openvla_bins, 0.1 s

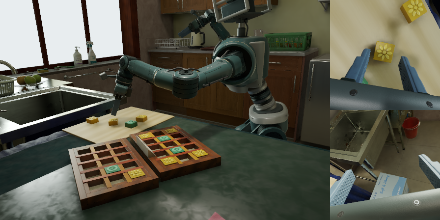R 103 -473 1637, -83 49 26, 18 -19 96, 110. L -214 2 1106, -32 91 25, -9 -29 95, 50. Base. Camera 391, -4 -95 -30

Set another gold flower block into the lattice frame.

128 128 128 128 128 128 255 126 132 129 128 128 128 116 128 128 128
